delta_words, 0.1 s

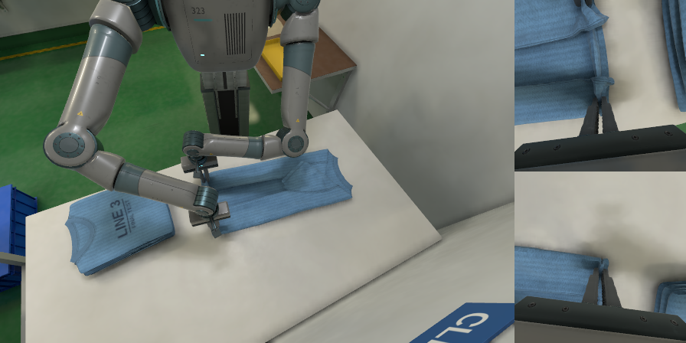R -123 896 255, 0 100 0, -96 0 -26, 8. L -181 896 457, 0 100 0, -96 0 -27, 8. Base. Camera 921, 4 87 49, 100 -5 0

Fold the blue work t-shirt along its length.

R right 15 up 28 away 4 close 1 L right 15 up 28 away 4 tipaway 0 close 2 B500500500
